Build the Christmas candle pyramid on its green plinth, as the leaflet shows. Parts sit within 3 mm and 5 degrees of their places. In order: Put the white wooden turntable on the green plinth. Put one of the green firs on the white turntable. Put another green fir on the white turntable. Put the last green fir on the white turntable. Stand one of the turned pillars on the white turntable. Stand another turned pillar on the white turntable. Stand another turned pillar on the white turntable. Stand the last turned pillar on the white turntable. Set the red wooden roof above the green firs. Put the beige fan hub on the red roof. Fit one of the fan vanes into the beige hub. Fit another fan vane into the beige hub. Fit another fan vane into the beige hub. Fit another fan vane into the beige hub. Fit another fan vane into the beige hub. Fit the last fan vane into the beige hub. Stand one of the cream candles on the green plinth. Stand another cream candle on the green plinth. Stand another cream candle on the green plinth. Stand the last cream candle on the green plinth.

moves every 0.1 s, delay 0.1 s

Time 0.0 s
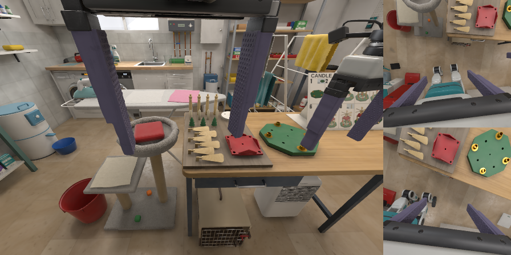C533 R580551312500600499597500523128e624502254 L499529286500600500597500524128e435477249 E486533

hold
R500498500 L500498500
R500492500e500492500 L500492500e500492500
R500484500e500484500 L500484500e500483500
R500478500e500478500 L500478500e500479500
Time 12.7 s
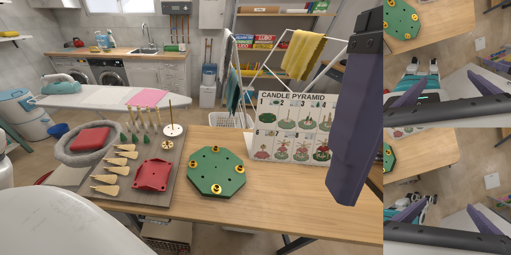C539 R617549232499600500585500448128e607499160 L552528259521594473594473480128e465474291 E531539

L524489487479479492500e487500504
L527485491476476492500e486499504
L529481496474473492500e485499505
L530478504473471493500e484500505
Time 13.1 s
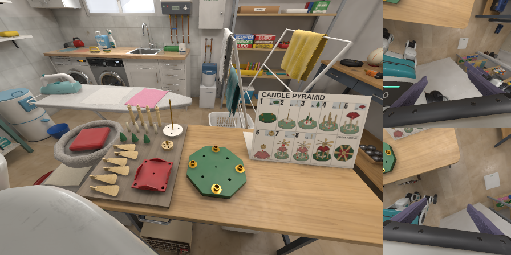C539 R617549232499600500585500448128e607499160 L563523254544578455590463523128e459473292 E531539

L530475514472469493500e483501505
L529474526470466493500e482501505
L527474539468464494500e481501505
L523477552466463494500e482502504
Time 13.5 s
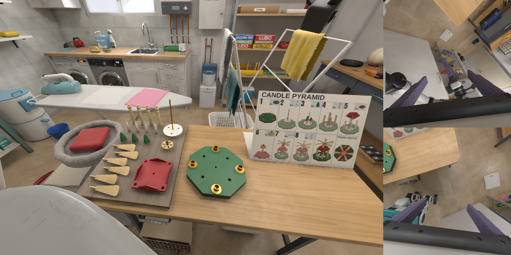C539 R617549232499600500585500448128e607499160 L576512263574551456561478576128e452473294 E531539

L516482564466461494500
L507489576465459495500
L496497586465457495500
L483508592466456495500
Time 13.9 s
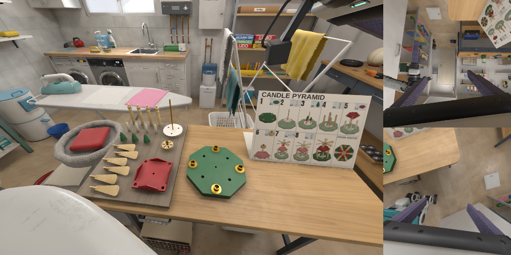C539 R617549232499600500585500448128e607499160 L581505293595528488505525597128e444474296 E531539

L470518593467456495500e481504503
L458526590470456496500e482506505
L449533584474457498500e484507507
L442537574478460499500e485509509
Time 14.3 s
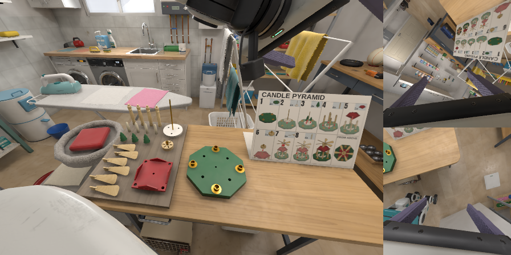C539 R617549232499600500585500448128e607499160 L566514333588528538454567558128e435477298 E531539

L438537565479462500500e486513513
L435535559475460496500e485519517
L432533558468456487500e484526522
L435529554464454478500e482530523
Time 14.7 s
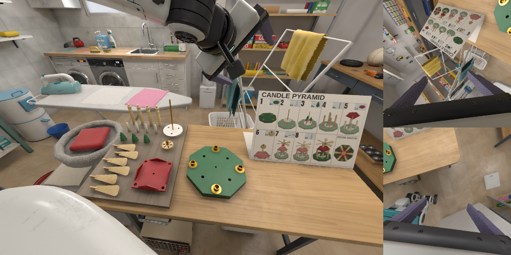C539 R617549232499600500585500448128e607499160 L538531361557545569442581495128e428483304 E531539

L442526546465455473500e483529520
L448524537469458473500e485527516
L452523530473460475500e486525512
L454525524475462477500e486524509
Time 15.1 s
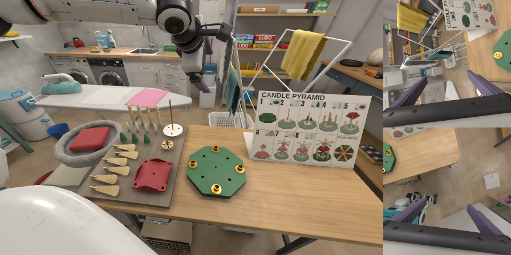C539 R617549232499600500585500448128e607499160 L513543380532565569501572431128e419496313 E531539

L456526519477464479500e486523507
L458525514479466482500e487521506
L460525510481468485500e488519504
L463523506483471487500e488517502
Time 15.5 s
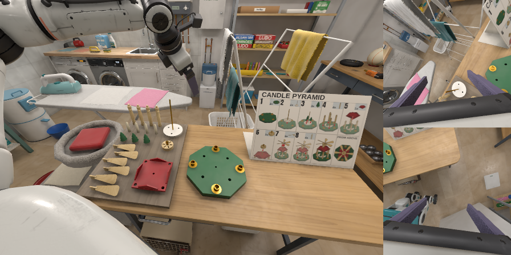C539 R617549232499600500585500448128e607499160 L493554387519580557559537428128e413507317 E531539

L467521503485474489500e490515501
L471519501487477490500e491513501
L475516500489480492500e492511500
L479513499490483494500e495508500
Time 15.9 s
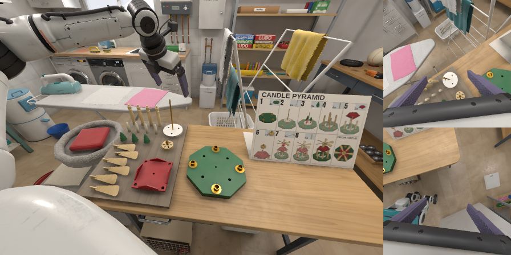C539 R617549232499600500585500448128e607500160 L479563388514588545587511451128e408514317 E531539

L484511499492486496500e496507500
L489508499495490497500
L493505499497494498500
L496502499
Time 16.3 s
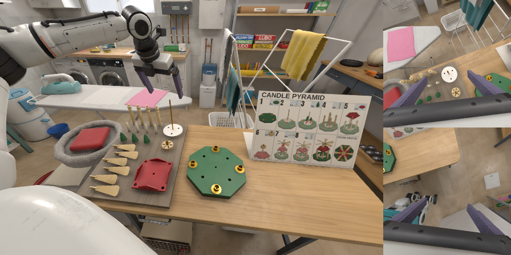C539 R617549232499600500585500448128e607499160 L473567388512592538595501468128e406517317 E531539

L499500500499500500500
hold
hold
hold
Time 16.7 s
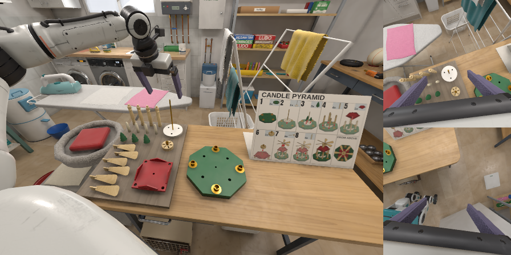C539 R617549232499600500585500448128e607499160 L472567388512592537595500469128e406517317 E531539

L503508502501500500460
L506516505501500501460
L506522507500500501460
L505523509500500500460
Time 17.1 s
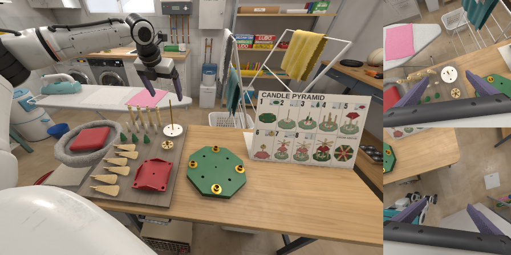C539 R617549232499600500585500448128e607499160 L474572389511592537595501469107e407518318 E531539

L504524510500500500460
L503523510500500500462
L503521508
L502517507
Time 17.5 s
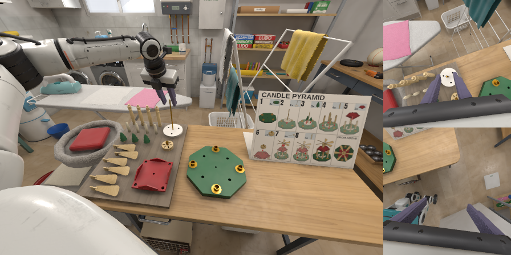C539 R617549232499600500585500448128e607499160 L475583393511592537595501469039e410521320 E531539

L501509504
hold
hold
L500500500500500500460
hold
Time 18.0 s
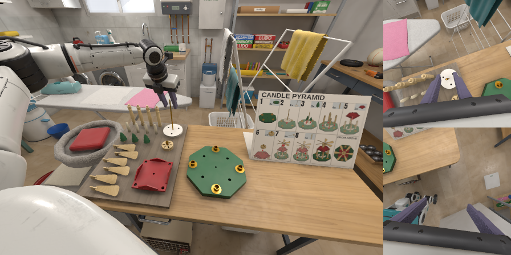C539 R617549232499600500585500448128e607499160 L476586395511592537595501469039e411522322 E531539

hold
hold
hold
hold
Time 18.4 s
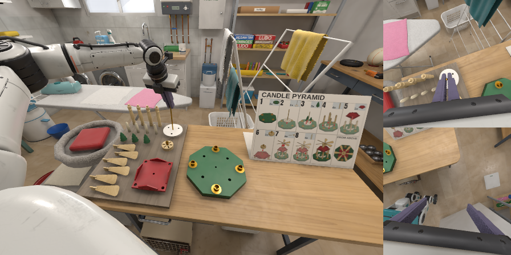C539 R617549232499600500585500448128e607499160 L476586395511592537595501469005e411522322 E531539

hold
hold
R500510494 L500491500
R501521487 L501483498e501491498
R501530480 L507477492
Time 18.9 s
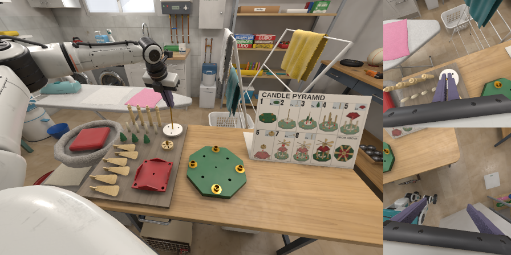C539 R617552230499600499585500447128e608501158 L476584394512592537595500469005e411522321 E531539

R501535476e506540478 L513476485
R501536477e499533477 L518480479
R500533480e493522478 L523484473
R500531480e485507478 L526486470
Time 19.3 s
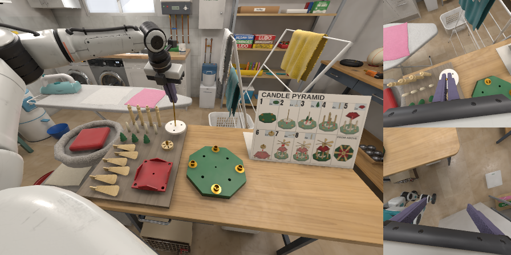C539 R618567221499600500585501448128e610517149 L482575387511592537595501469005e412517321 E531539

R501536476e475492475 L531489464
R501542472 L537493457500500500500
R500545471 L540499453e521485503
R501544472 L541504453e526484503
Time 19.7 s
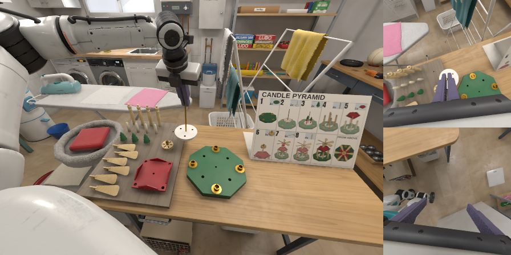C539 R618584210499600500585501447128e601516139 L497570370511592538595501469005e417512321 E531539

R501535476 L541508454e530486504
R501525483 L540510454e534488504
R500514491 L538513456e536490503
L536514460e537492502
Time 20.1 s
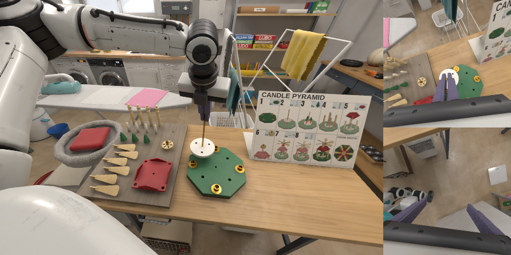C539 R618598201499600500585501447128e592512133 L515574350511592538595501469005e431505323 E531539

R500500499500499500500 L528513469
L519510478
L509505488
L503501496
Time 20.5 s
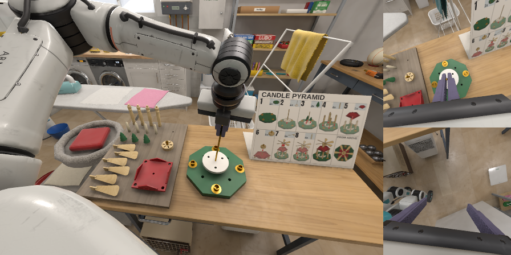C539 R618598200499600500585501448128e591512133 L526580338511592538595501469005e445503323 E531539

hold
hold
L500500500
L500502500500499499500
L500505500
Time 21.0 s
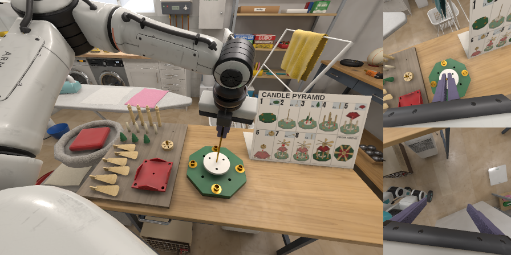C539 R618598200499600500585501448128e592512133 L526580337511592537595501469005e446503323 E531539

L500505500
L500505500
L500505500
L500505500
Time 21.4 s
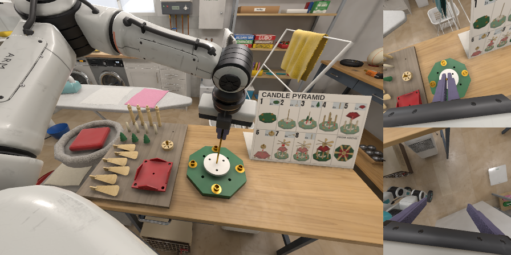C539 R618598200499600500585501448128e592512133 L526582337511592537595500470005e446504324 E531539

L500505500
L500504500
hold
hold
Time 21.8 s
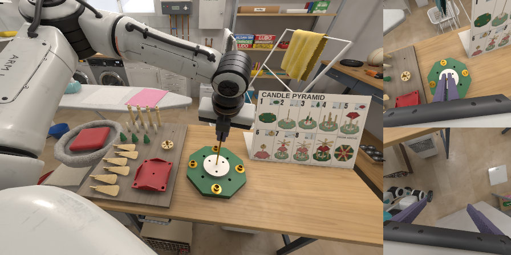C539 R618598200499600500585501448128e592512133 L526584337511592537595500470005e446505324 E531539

L500501500500500500535
hold
hold
hold
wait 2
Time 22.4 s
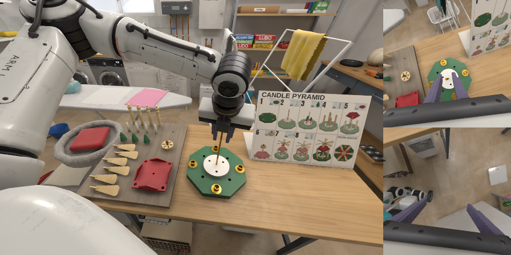C539 R618598200499600500585501448128e592512133 L526584337511592537595500470040e446505324 E531539

hold
hold
L499491497
L498482493
L497478491e496487493
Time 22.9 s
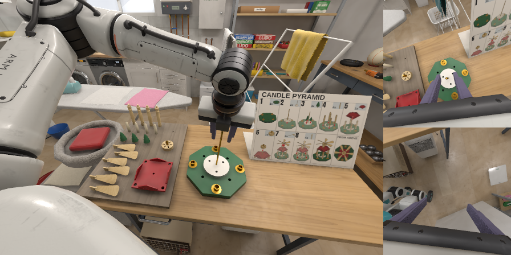C539 R618598200499600500585501448128e592512133 L526582336512592537595500470040e446505324 E531539

L496477491
L493478493
L487480496
L473484504498503501500
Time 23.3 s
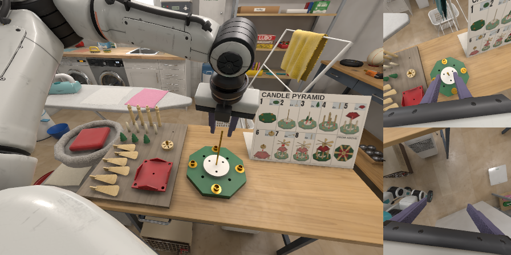C539 R618598200499600500585501448128e592512133 L523572333512592537595500470040e443500321 E531539

L459490512495506502500
L450499519493509502500e443521497
L445508523492511503500e444527494
L446515524492512505500e451530493
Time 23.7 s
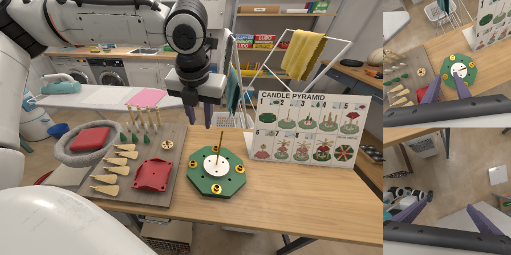C539 R618598200499600500585501448128e592512133 L505569339513595529592499460040e424505320 E531539

L448519525492513506500e461528492
L449524527491514506500
L450527528492514506500
L452530528493514507500
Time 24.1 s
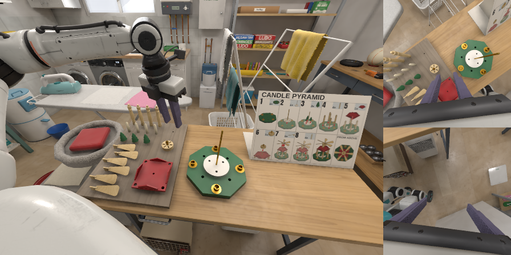C539 R618598200499600500585501448128e592512133 L481578350511599513581499442040e405518317 E531539

L454531528493513508500
L456533529494513508500e498509501
L457535529495512507500e500508502
L460535528496510506500e503508504
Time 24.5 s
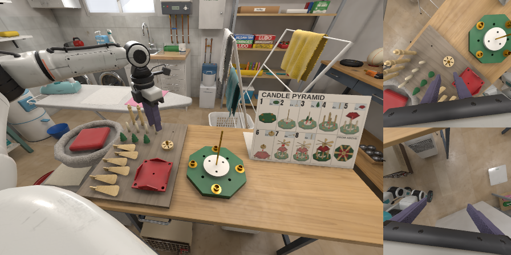C539 R618598200499600500585501448128e592512133 L461592362502600501568499427040e400525316 E531539

L465534527497508505500e506508506
L475527521e505505505
L485518514501501502500e503504503
L493508508
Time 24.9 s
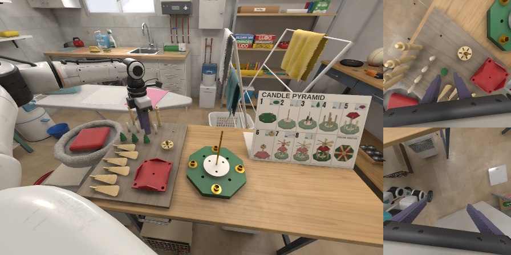C539 R618598200499600500585501448128e592512133 L447606372497600496561499421040e402529317 E531539

hold
L501500501
hold
hold
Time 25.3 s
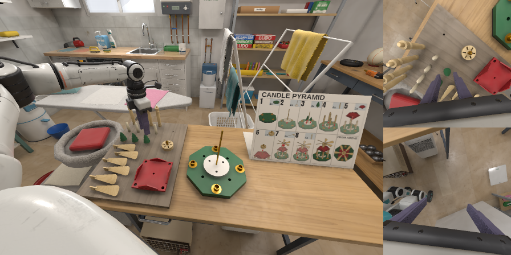C539 R618598200499600500585501448128e592512133 L446607373496600497561500421040e402529318 E531539

hold
L501500500
hold
L501500500
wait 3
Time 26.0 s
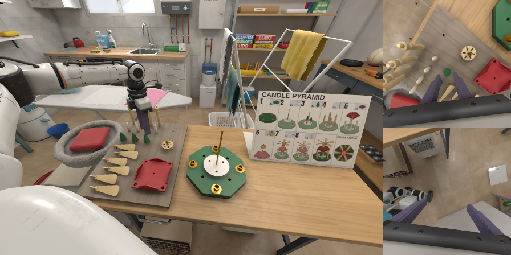C539 R618598200499600500585501448128e592512133 L447607373496600497561500421040e402529318 E531539

L499508500
L498517499
L498522499
L499523499
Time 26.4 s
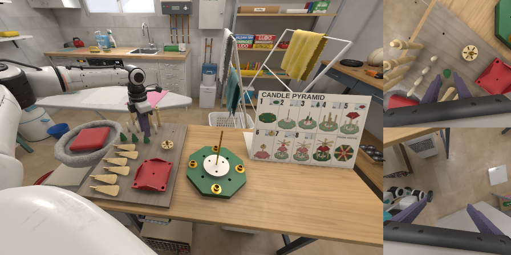C539 R618598200499600500585501448128e592512133 L446612373496600497561500421040e402530318 E531539

L499522500
L499518500
L499510500
L500503500
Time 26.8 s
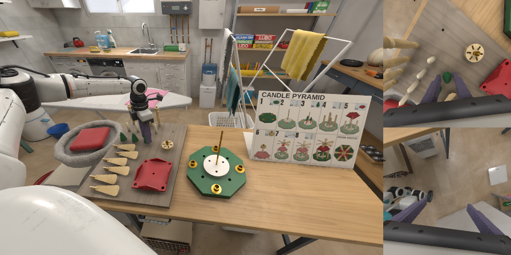C539 R618598200499600500585501448128e592512133 L446620373496600497561500421040e403533319 E531539

hold
L500500499500500500460
hold
hold
hold
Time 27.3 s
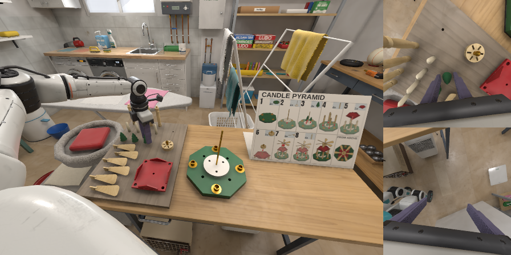C539 R618598200499600500585501448128e592512133 L446621373496600497561500421036e403533319 E531539

hold
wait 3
L501491500
L503480500
L512471502e505489502
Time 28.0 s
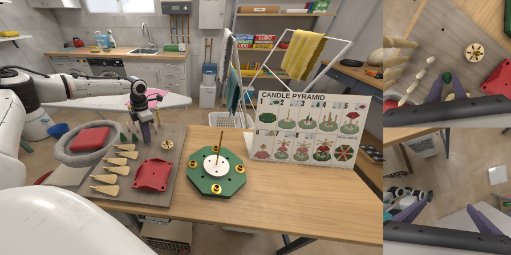C539 R618598200499600500585501448128e592512133 L446619373496600497561500421027e403533319 E531539

L524466503e514485507
L538465503e524484512
L549467501500502500500e532483515
L554472498500503500500e537483515
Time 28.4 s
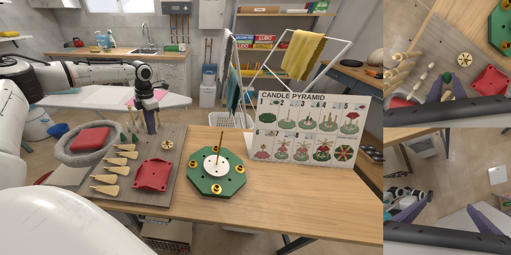C539 R618598200499600500585501448128e592512133 L456605374496600497561500421027e408527321 E531539

L557477495500504500500e540484513
L558483491500505500500
L559488488500506500500
L559494483500506499500
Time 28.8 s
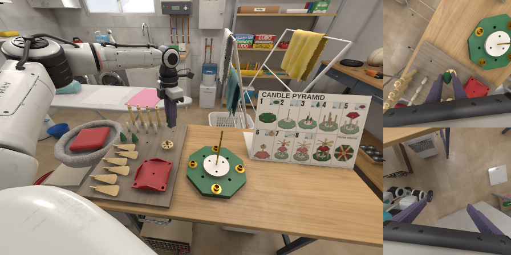C539 R618598200499600500585501448128e592512133 L481594372495600497556501417027e425520327 E531539

L558500479500506499500e540495505
L556506475500506499500e540497503
L554511472500505499500e537500501
L550517468500505500500
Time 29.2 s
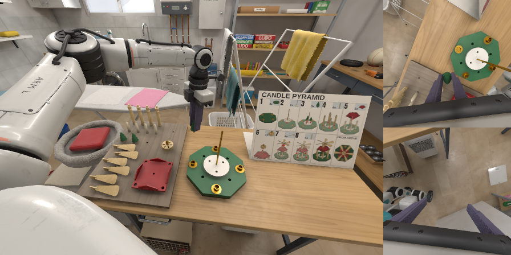C539 R618598200499600500585501448128e592512133 L507594363495600498548500412027e444519330 E531539

L545521465500505500500
L539525464500505499500
L532526466500504499500e525509498
L522522473e519505497
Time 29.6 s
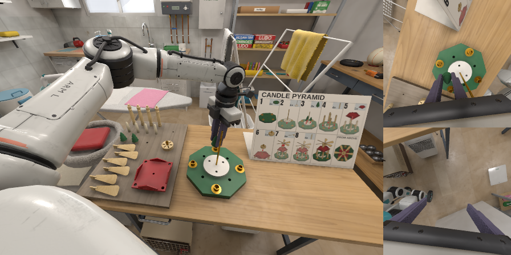C539 R618598200499600500585501448128e592512133 L527603348495600498542501409027e459522329 E531539

L513516482500501499500
L506508490
hold
hold
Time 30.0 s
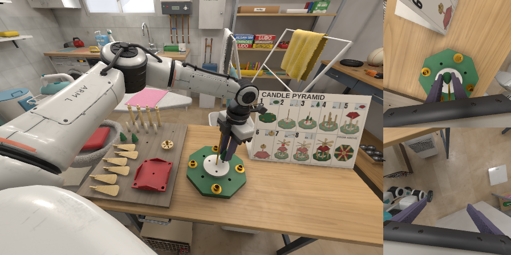C539 R618598200499600500585501448128e592512133 L534610339495600499539501408027e465524329 E531539

hold
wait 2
L499500501
hold
hold
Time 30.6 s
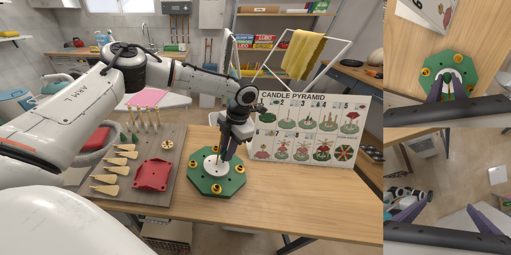C539 R618598200499600500585501448128e592512133 L533610339495600498539500408027e465524329 E531539

hold
L500501500
L499503500
L499505500500500499500
L500505500
L500505500
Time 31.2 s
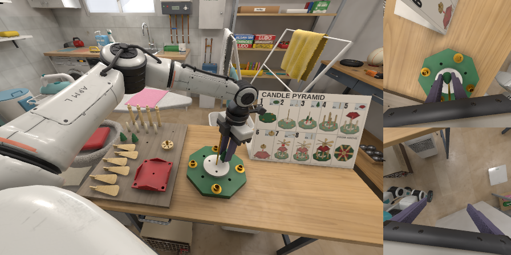C539 R618598200499600500585501448128e592512133 L533611339496600498539500408027e464524329 E531539

L500506500
L500506500
L500505500
L500504500
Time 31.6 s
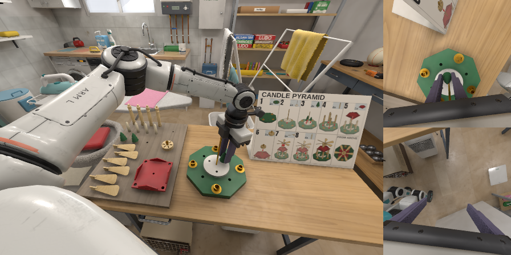C539 R618598200499600500585501448128e592512133 L533614339496600498539500408027e464526329 E531539

hold
hold
hold
hold
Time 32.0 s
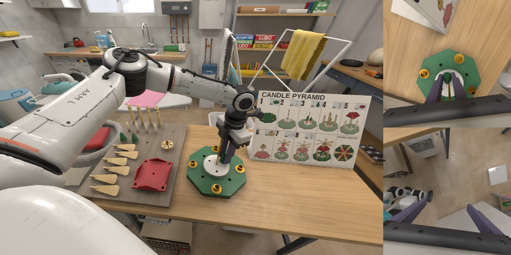C539 R618598200499600500585501448128e592512133 L533615339496600499539500408027e464526329 E531539

L500500500500500500512
hold
hold
hold
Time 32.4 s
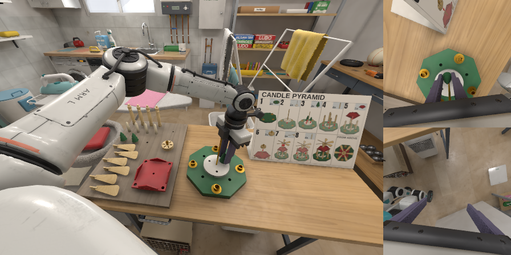C539 R618598200499600500585501448128e592512133 L533615339496600499539500408027e464526329 E531539

hold
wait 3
L500491500
L501481500
L501475501
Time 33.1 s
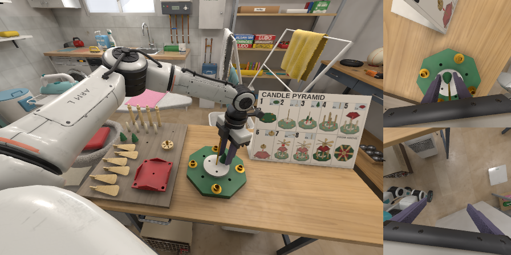C539 R618598200499600500585501448128e592512133 L533613339496600498539500408039e464526329 E531539

L500473501
L500469504500499499500e496484497
L498466510500499498500e493482497
L490465523501498497500
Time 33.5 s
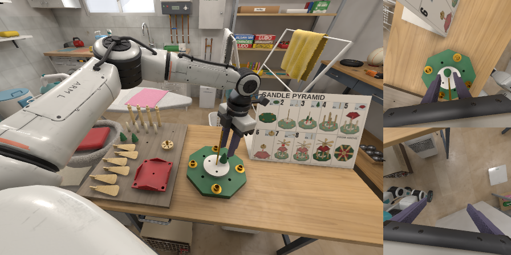C539 R618598200499600500585501448128e592512133 L534601340497600499540500408039e463520328 E531539

L481468535502497496500
L471478543503496495500
L463487546503496495500
L457494545503496494500e458503501
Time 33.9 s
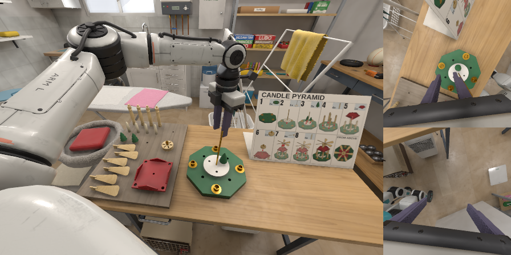C539 R618599200499600500585501448128e592512133 L526588354503600502544500410039e452516329 E531539

L452500541504495494500e455504499
L448505534504495494500e450508496
L445508529504495493500e446511492
L443510524504495494500
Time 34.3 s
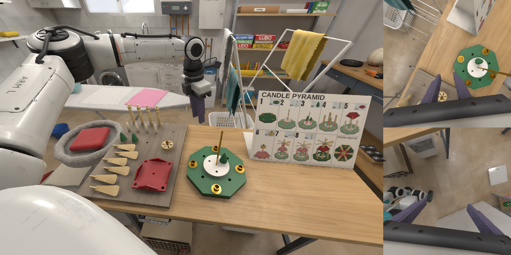C539 R618598200499600500585501448128e592512133 L505587372512599507550500413039e432519328 E531539

L442512519504495494500
L441514513504496494500
L440514508504496495500
L439514502504496496500
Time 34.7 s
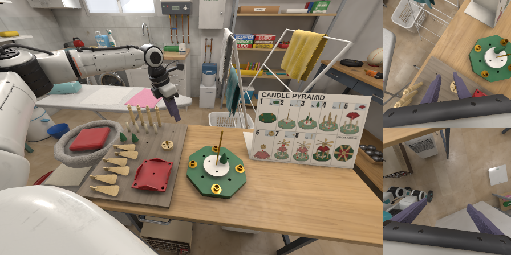C539 R618598200499600500585501448128e592512133 L479593380522597514556500417039e408526321 E531539

L439515498503496496500
L440516493502497497500
L441517489
L443517486500499500500
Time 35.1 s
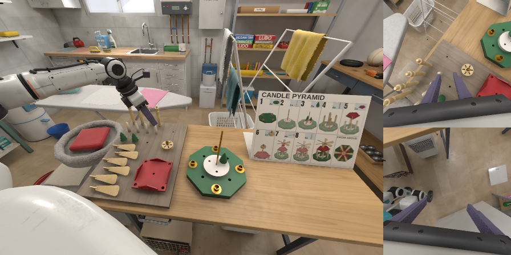C539 R618598200499600500585501448128e592512133 L452599380527594520560500420039e388536306 E531539

L448516484
L461513486500500500500e485516472
L475509490
L489505495
